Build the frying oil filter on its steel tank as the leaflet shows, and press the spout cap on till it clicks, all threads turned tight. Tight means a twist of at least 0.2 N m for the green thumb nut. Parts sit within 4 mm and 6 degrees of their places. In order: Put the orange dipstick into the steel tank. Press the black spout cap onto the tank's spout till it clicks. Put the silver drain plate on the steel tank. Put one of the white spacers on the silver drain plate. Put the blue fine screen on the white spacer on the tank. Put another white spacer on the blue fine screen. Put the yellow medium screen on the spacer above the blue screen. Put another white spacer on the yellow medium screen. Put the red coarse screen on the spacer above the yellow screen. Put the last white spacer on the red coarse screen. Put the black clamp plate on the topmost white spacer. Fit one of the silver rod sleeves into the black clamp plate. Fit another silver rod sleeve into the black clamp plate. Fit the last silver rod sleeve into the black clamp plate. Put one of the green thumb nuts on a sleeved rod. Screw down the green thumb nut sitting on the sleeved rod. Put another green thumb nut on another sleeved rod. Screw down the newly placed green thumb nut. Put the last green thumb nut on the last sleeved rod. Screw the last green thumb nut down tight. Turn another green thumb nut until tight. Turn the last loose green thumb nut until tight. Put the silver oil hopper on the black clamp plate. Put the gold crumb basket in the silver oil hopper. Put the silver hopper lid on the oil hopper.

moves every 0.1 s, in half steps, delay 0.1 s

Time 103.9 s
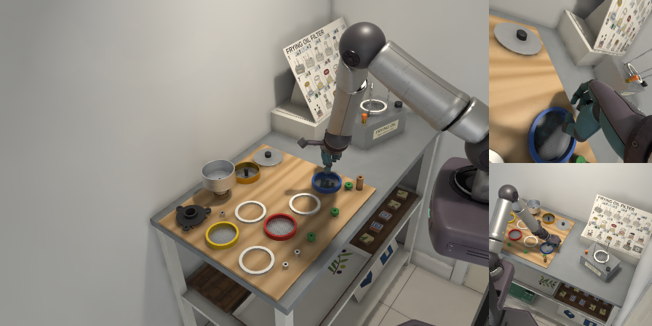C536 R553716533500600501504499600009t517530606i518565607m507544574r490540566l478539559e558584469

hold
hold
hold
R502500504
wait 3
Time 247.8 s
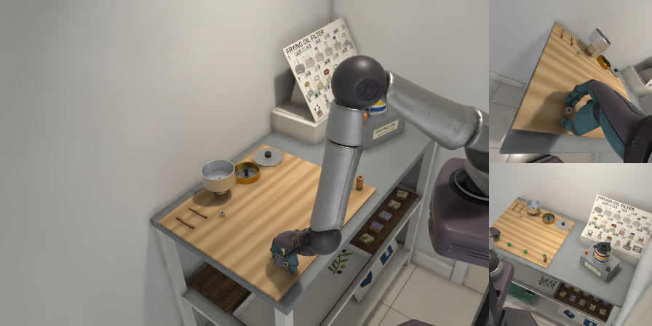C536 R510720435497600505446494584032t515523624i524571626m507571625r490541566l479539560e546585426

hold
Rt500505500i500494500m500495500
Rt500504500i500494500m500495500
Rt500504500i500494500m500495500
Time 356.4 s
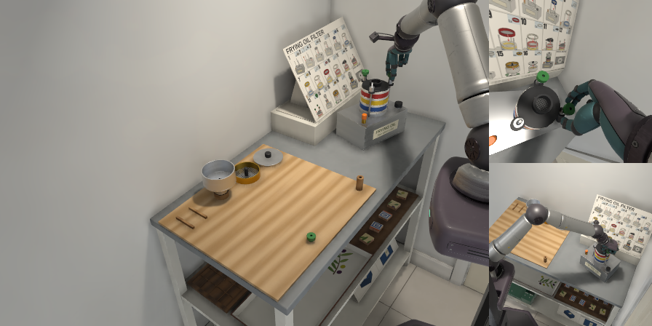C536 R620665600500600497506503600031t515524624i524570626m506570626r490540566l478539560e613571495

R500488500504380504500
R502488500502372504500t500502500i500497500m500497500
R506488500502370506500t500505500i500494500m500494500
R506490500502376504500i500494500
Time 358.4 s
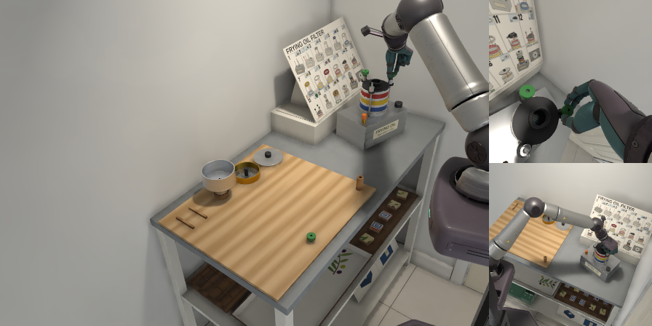C536 R621663600498600499564502577018t517529624i524563625m507563624r490541557l478541552e596577495

R500496496500622496500
R500496496500600496500t501515496i498493498m499495498r500501499
R500496496500584498500
R502496494498572498500t501512497i499495499m500496499
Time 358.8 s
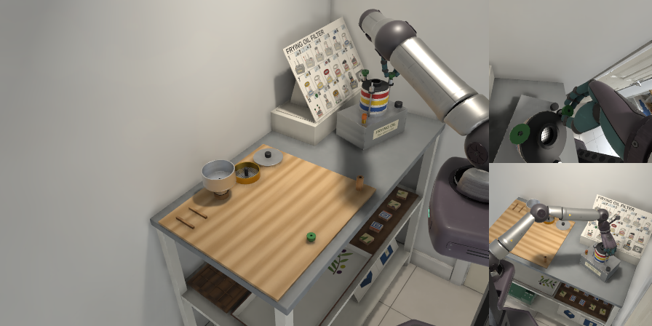C536 R621663600499600501598501518018t516529624i524562625m506562625r490542556l478542551e587596503

R502498494498550498500t500504499i500498499m501498499
R502498494498522500500t500499500i500501500m501501500r500499500
R500498494500486500500t501497500i500503500m500503500
R500498496500456500500t501496500i500504500m500504500
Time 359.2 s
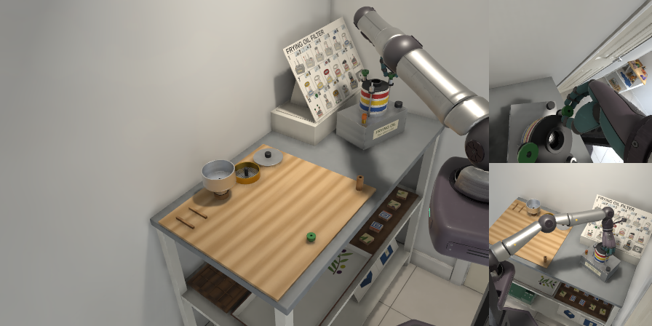C536 R621663600500600500600500492022t515527624i524563625m507564625r490542556l478542551e596609511

R500496494500438500500
R500498496500424500500t500499500i500503500m500503500r500500503l500499502
R502498496500402500500t499500500i500503500m500503500r500499503l500499503
R502498496500382500500r500499507l501497504
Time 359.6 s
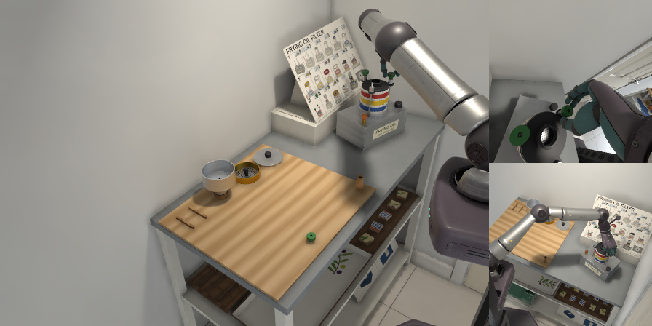C536 R621663600500600500596500528029t516524624i524568625m507568625r490541558l478541552e588597504

R500498494500366500500l501499505
R498500494500362500500r500500503
R498500496502368500500r500500502l500500503
R498496498504378500500r500500502
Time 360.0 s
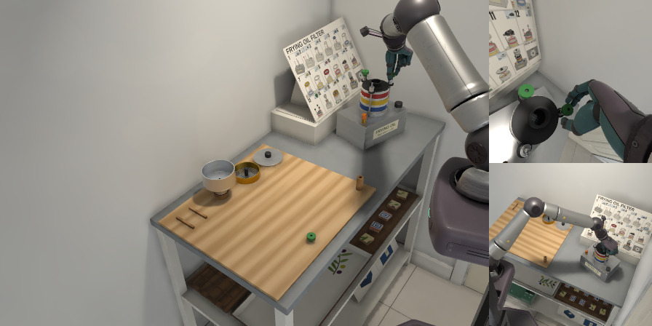C536 R621664600499600498550502587030t515524624i524569625m507570625r490540563l479540557e594578495

R498494500504384500500r500500502
R498490500504386502500r500500502l501500501
R500488500504384502500r500500501
R502488500504376504500
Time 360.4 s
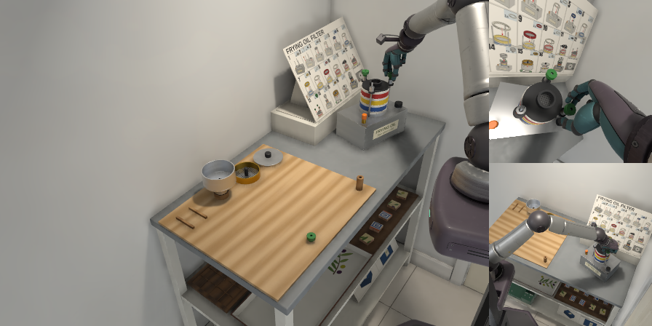C536 R620665599501600498483503598030t515524624i524569625m507570625r490540566l479539559e625571495

R504488502502370504500t500505500i500494500m500496500
R506490502502372506500i500491500
R506492502502380504500i500496500m500496500
R506496498502408504500t500499500i500496500m500495500
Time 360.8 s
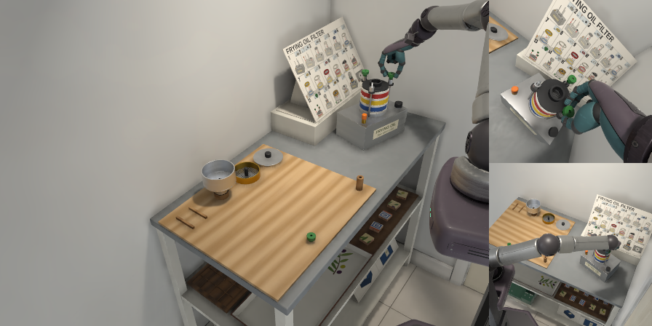C536 R620663600501600499420502561022t515527624i524563625m507566625r490540566l479539559e648585500

hold
Rt499503499i499500500m499500500
Rt500510498i499498499m499499499r500500499l500500499
Rt500515496i499495498m500496498r500500497l500500497
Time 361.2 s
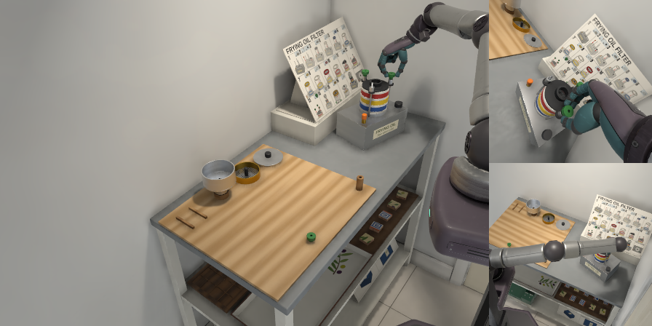C536 R620663600500600500406500533021t516527624i524563625m506564625r490540566l479539559e649597507

Rt500515497i499493498m500494498
Rt500514496i499492497m500493497r500500497l501500497
Rt500514496i499491497r500500497
R500498498500510500500t500515496m500493497l501501498
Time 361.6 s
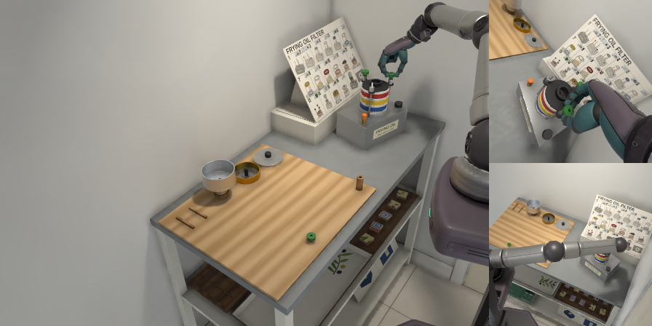C536 R620663600500600500406500533018t516529624i524562625m506564625r490540562l479539556e649598507

R500498498500542500500r500500497l500500498
R500498498500578500500i498492498l500500498
R500498498500608500500r500501497l500500498
R502500498500626500500l500501498
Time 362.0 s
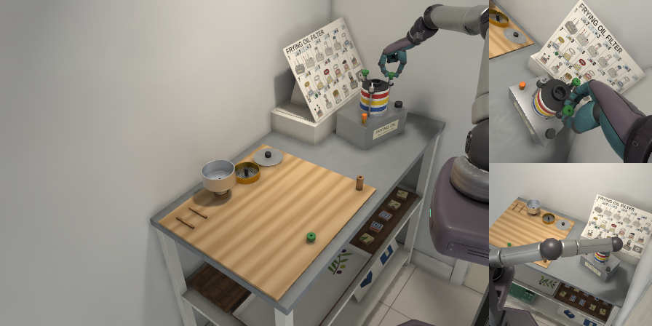C536 R620663600500600499419501559018t515529624i524561625m507563625r490540559l479540553e650591503

R502500498502628500500
R504500498502622500500t503516495m499492497r499501499l500501499
R504500496502616500500
R504500496502612498500
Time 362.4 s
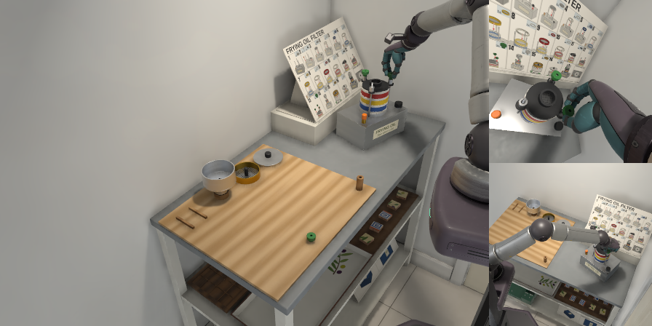C536 R620663600499600499480501598018t514530624i524562625m506564625r490541557l479541552e635573496

R504500496500612498500i499492497r500501499l500501499
R504500496500618498500
R504498498500628496500
R504496496500634494500
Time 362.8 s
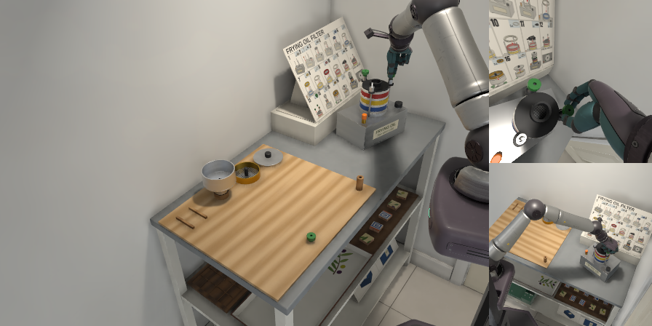C536 R620663600498600499546502589018t516530624i524562625m506564625r490542556l478542551e604573494

R504496496500638494500
R502496496500624496500
R502498494500602496500
R502498494498584498500
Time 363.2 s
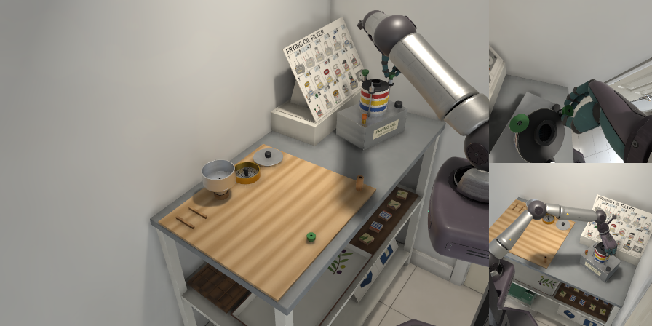C536 R620663601499600501595501532018t516529624i524561625m506563624r490542556l478542551e586592500

R502498494498574498500t501513496i499494498m500495498r500501500
R501498492498552500500t500505499i499498499m500498499
R501498492t500499500i500501500m500501500r500499500
R502498494498490500500t501497500i500503500m500503500r500499500
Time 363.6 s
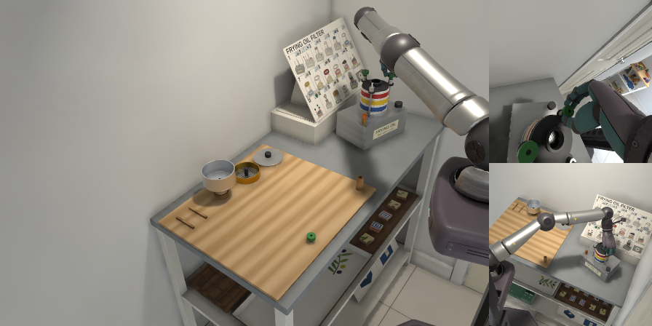C536 R621663601500600501600500492019t515528624i524561625m506563625r490543556l478542551e594607510

R500498494498460500500t501496500i500505500m500505500
R500498494498438500500m500504500
R500498494498426500500
R500500496500404500500i500502500m500501500r500499502l500499501
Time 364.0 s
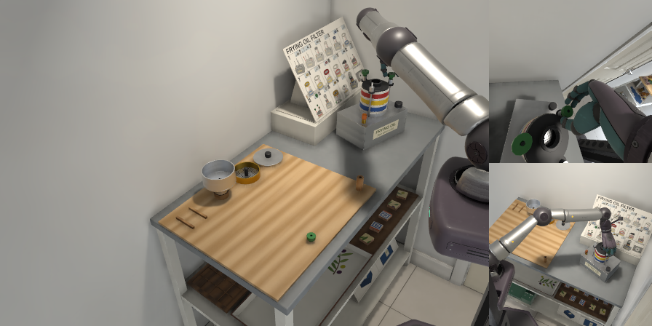C536 R621663600500600500599500515028t516524624i524566625m506568625r490542556l478542551e589602506

R500500496500384500500t499500500i500502501r500499506l501498505
R500500494500368500500i500502501m500501501r500499506l500499504
R498500494500362500500i500502500l500499502
R498500496502368500500m500501500r500500502l500499504
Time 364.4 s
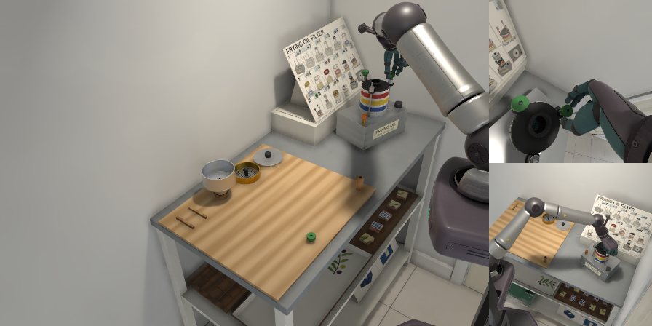C536 R621664600499600498568502573030t515523624i524569626m506569625r490541562l478540555e588584497

R496498498504376500500i500501500r500500502l501499504
R496494498504382500500r500500502l501500504e700464498
R496492498504386502500r500500502
R498488500504384502500r500500502l500500501
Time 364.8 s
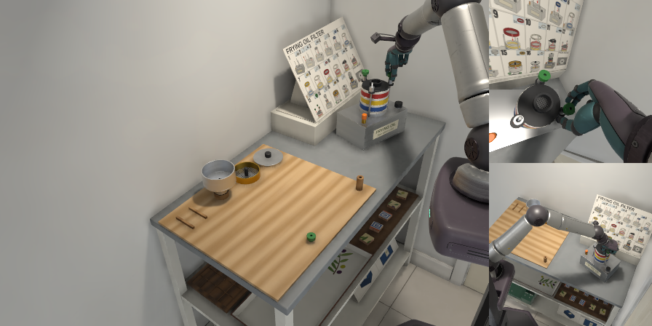C536 R620665599501600498493502600031t515523624i524570625m506570625r490541565l479539559e624571495

R500486500502376504500
R502488502502370504500t500505500i500495500m500496500
R504490502502372506500
R504492500502378506500t500505500i500495500m500496500
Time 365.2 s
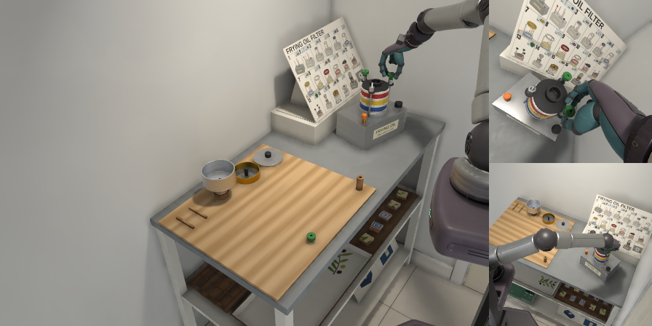C536 R620664600502600499434502576026t515526624i524567625m506568625r490540566l479539560e645579498

R504496498502404504500t500499500i500495500m500496500
R504498498500444504500i500496500m500496500
R502498496500498502500t499503499i499499500m501500500
R502498496500552502500t500511498i499497499m500498499r500500498l500500498
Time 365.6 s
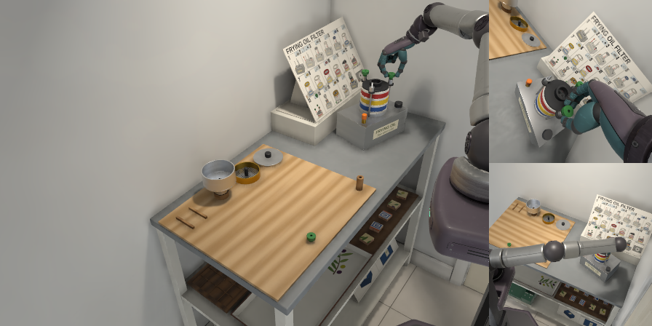C536 R620663600500600500406500535022t516526624i524563626m506563625r490540566l479539560e649597506

R504498496500592500500t501517496i499494498m500495498r500500497l501500497
R502498496500616500500t502517495i499492497m499493497r500500497
R502500496500628500500t503517495i498490497m500491497r500500497l501501497
R502500496502626500500r500500497
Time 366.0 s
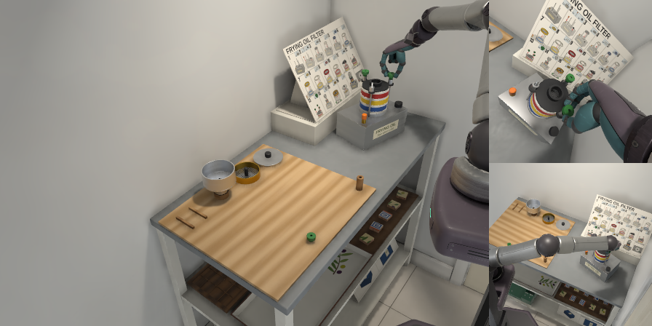C536 R620663600500600499437501577018t514530624i524562625m506564625r490540563l479539557e649584500

R502500496502620500500m500491497r500500497l500500498
R502500496502614500500r500500497l500500498
R502498496500612498500
R504498498500614498500t503515496r500501497l500501498
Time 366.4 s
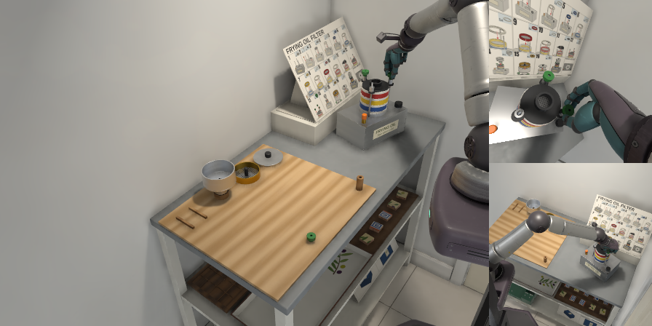C536 R620664600499600499503501600018t515530624i524563626m506564625r490540559l479540554e625571495

R504498498500622496500
R502496496500630496500
R500496496500636496500t500516495m500493497r499501499l500501499
R500496496500634496500
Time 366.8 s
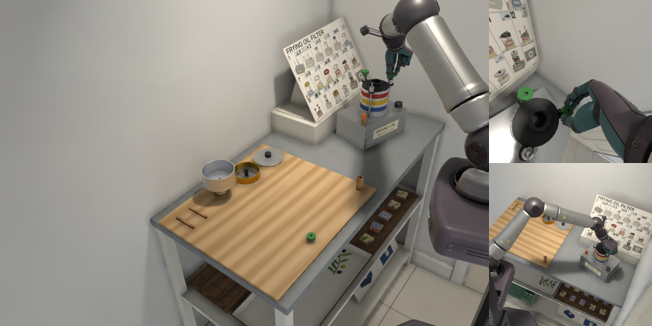C536 R621663600498600499569502573018t518529624i524563626m506562625r490541557l479541552e594578495

R500496496500616496500
R500496496500594496500t499517495r500501499
R500496496500580498500
R500498494498566498500t501510497i499495498m500496498
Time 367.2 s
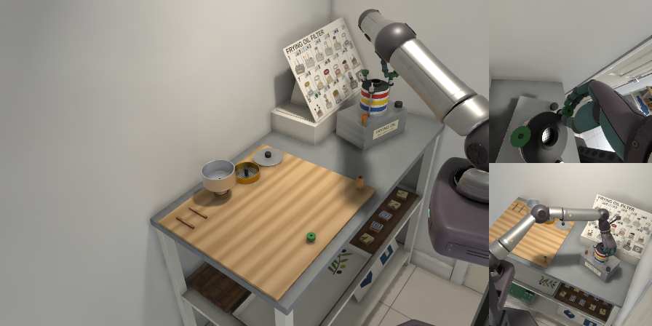C536 R621663600500600501600500509018t515529624i524562625m506563625r490542556l478542551e590602506

R502498494498542500500t501502500i500499500m500499500r500499500
R502498494498520500500t502498500i500502500m500501500
Rt501497500i500504500m500504500
R500498494t501496500i500508500m500506500r500500502l500499501
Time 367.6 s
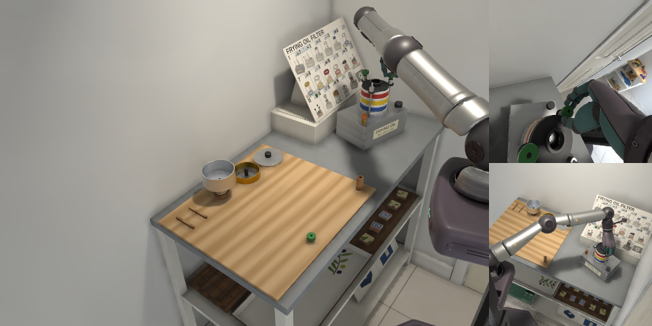C536 R621663600500600500599500490022t515526625i524563626m506564625r490542556l478542551e596609511

Rt500496500r500499504l500500503
Rt499499500i500503500l500499504
Rm500501500r500499506l500499502
Rl501498504
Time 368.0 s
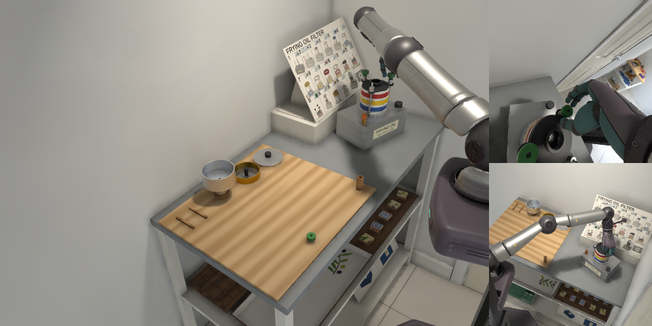C536 R621663600500600500599500490031t515523625i524570626m506569625r490540560l478541555e597610511

R500498498500482500500r500500504
R500498498500458500500r500500502l501499504
R500496496500438500500r500500502l500500502
R500496494500428500500
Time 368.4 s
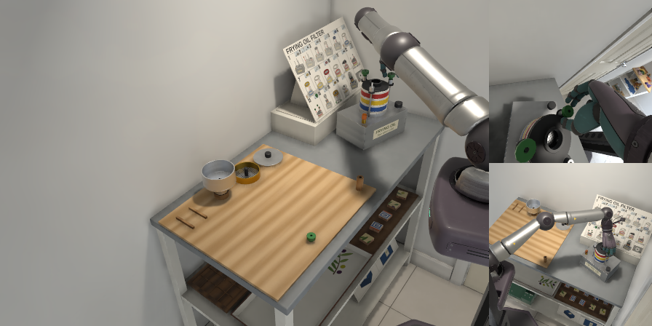C536 R621663600500600500600500504031t515524625i524570626m506569625r490540565l479539559e593606509

R502498494502408500500
R502498496502386500500
R502498496502368500500
R500500494500362500500
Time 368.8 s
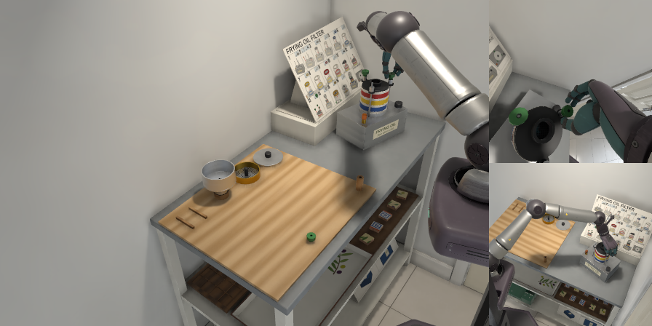C536 R621664600499600499576501565031t515524625i524570626m506569625r490540566l478539559e588584497

R500500496502370500500
R500498496504380500500
R498494498504386502500
R498492498504388502500
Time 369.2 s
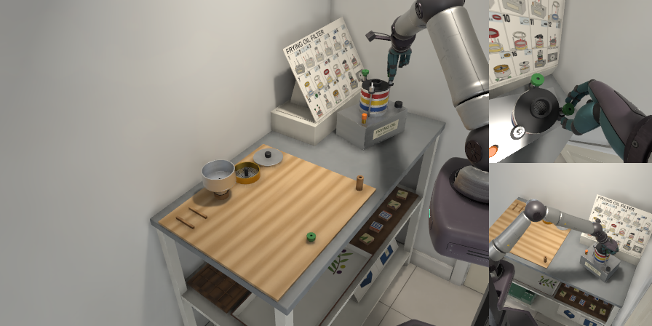C536 R621665600500600498520502598031t515524625i524570626m506569625r490540566l478539559e606573495

R500488500502388502500
R502488500502380502500
R504488500502372504500t500504500i500496500m500497500
R506490500502372506500t500506500i500495500m500495500
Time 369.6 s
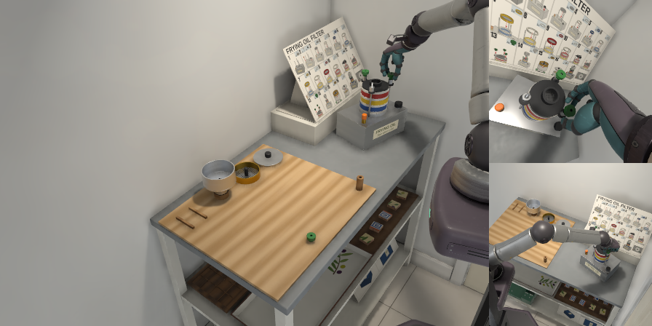C536 R620664600502600498454503589030t515524625i524570626m506569625r490540566l478539559e637575496

R506492500502378506500i500494500
R506496498502398504500t500502500i500494500m500495500
R504498498500436504500i500499500m500499500
R504500498500486502500t499507498i499498499m500499499r500500499
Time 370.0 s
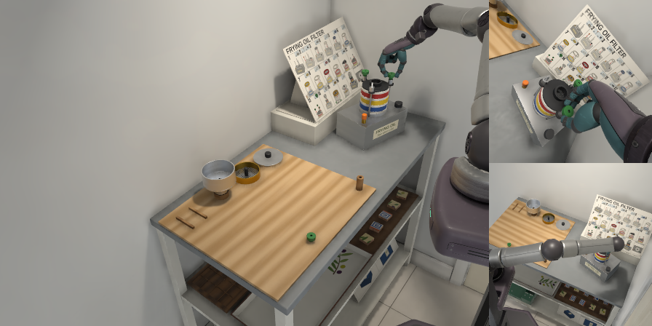C536 R620663600501600500407500537021t517527625i524563626m506564625r490540566l478539559e649596506

R502500498500542502500t499514496i499496498m500496498r500500497l501500497
R502498498500584500500t500518494i499493497m500494497
R500498496500614500500t500517495r500500497
R500500498500628500500i499493498m499492497r500500497l501501497
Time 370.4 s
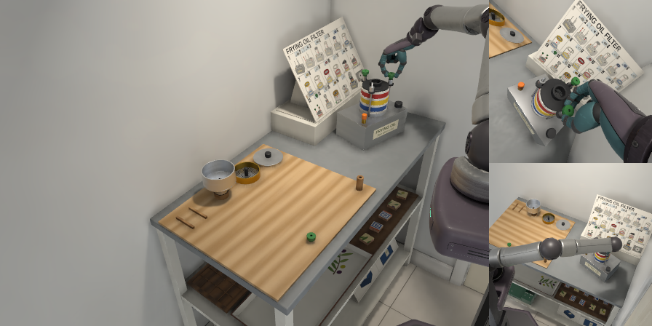C536 R620664600501600499427501568018t515530624i524562624m507564624r490540563l479539557e649585500

R502500498502628500500r500500497
R504500498502620500500t502516495r500500497l500500498
R504500498502614500500t503516495r500500497l500500498
R504498498500612498500
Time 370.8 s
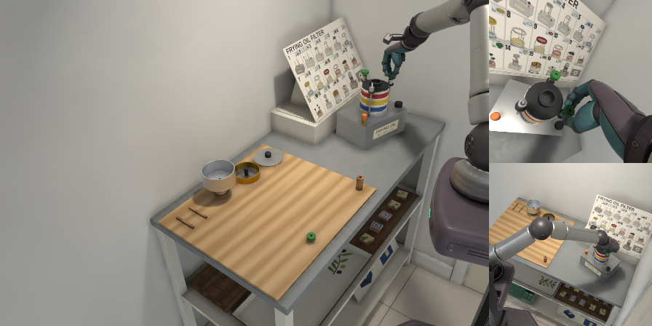C536 R620664600499600499483501599017t515530624i524562625m506564624r490540560l479540554e634573495

R504498498500612498500
R504498498500620496500r500501498l500501499
R504496496500628496500
R504496496500636494500
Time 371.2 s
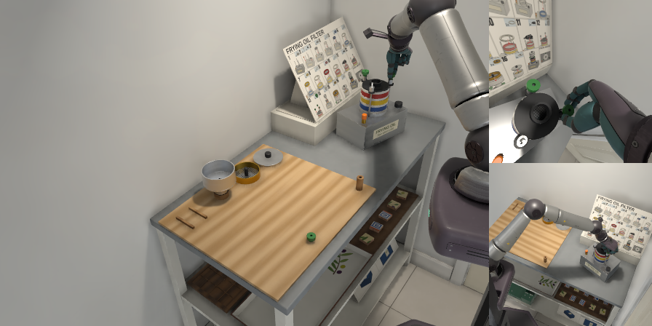C536 R620664600498600499549502587017t517530624i524562625m506564624r490540557l479540552e602574495

R504496496500636494500r499501499l500501499
R502496496500620496500
R502496494500598496500
R502498494500582498500t500516495r500502499
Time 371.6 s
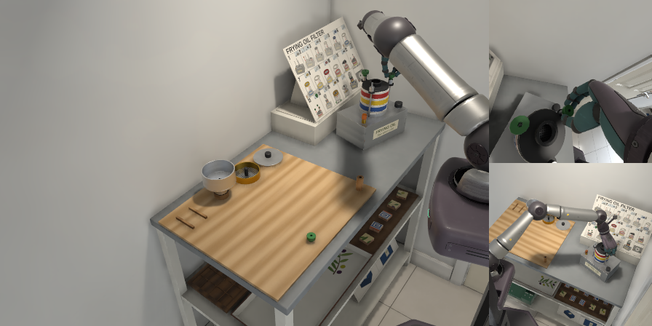C536 R620664601499600501596501529017t517530624i524562625m506563624r490541556l478542551e586593501

R502498494498570498500t500512497i499495498m500495498r500501500
R504498494498548500500t500503499i500499499m500498499
R504498494498520500500t501499500i500501500m500501500r500499500
R502496494498484500500t501497500i500504500m500503500r500499500
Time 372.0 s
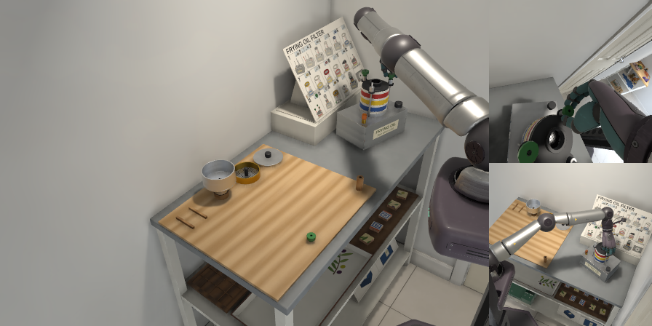C536 R621663601500600501600500491020t516527624i524562624m506564625r490542556l478542551e595609511

R500498494498454500500t501497500i500505501m500505500
R500498494498436500500
R500498494500422500500i500502500m500502500
R500498496500400500500
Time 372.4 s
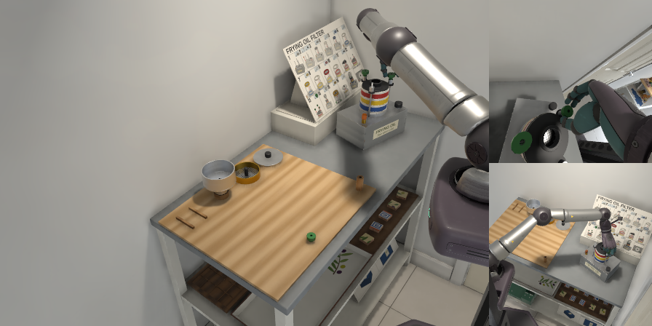C536 R621663600500600500597500523028t517524624i524567625m506568625r490541556l478542551e587598504

R500500496500380500500i500502500r500499502l500499501
R500500494500366500500t499500500m500501500r500498503
R500502494502364500500r500499505l501498505
R498498496502372500500t498499500i500501500m500501501l501499504
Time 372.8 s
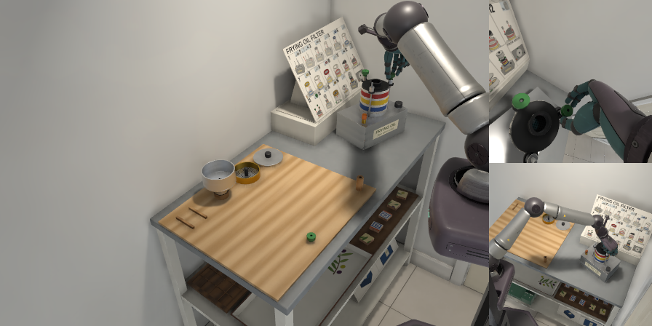C536 R621664600499600498557502582029t516524624i524569625m506569625r490540560l478540553e594578495

R496496498504380500500
R496494498504386500500i500501500r500500502l500500502
R498492500504388502500r500500502
R498488500502386502500t500505500i500496500m500495500r500500504l500499504
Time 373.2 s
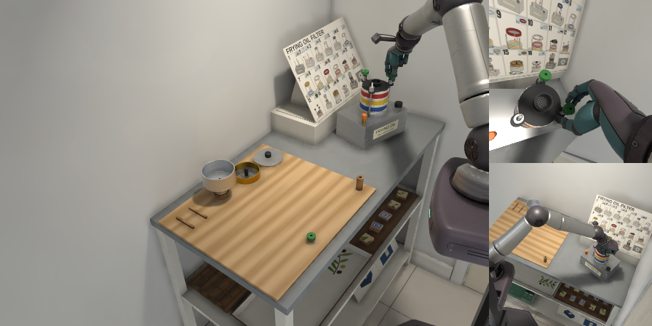C536 R620665599501600498499502600031t515524624i524569625m506570625r490540563l479540557e616571495

R500488502502376504500
R502488500502378504500t500505500i500496500m500494500
R504490500504414506500t500504500i500496500m500500499
R506492498502468506500t500499500i500496500
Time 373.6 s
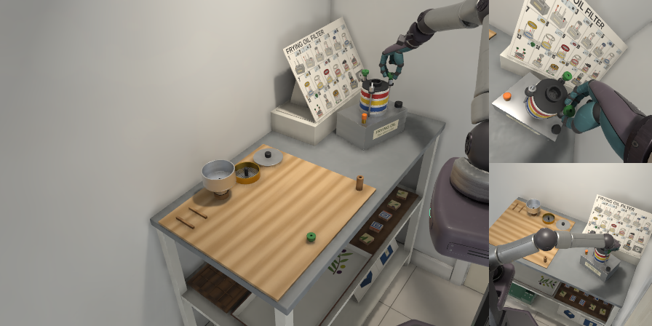C536 R620664600501600499432502573021t516528625i524564625m506565626r490540566l478539560e647582499

R502494498502536502500t500503499i500499500m500497499l501500499
R500498498500588500500t500510497i499498499m500493498r500501498l501501498
R500498498500614500500i499497499r500500497l501500497
R502498498502616500500t501510497m500493498r500500497l501500497
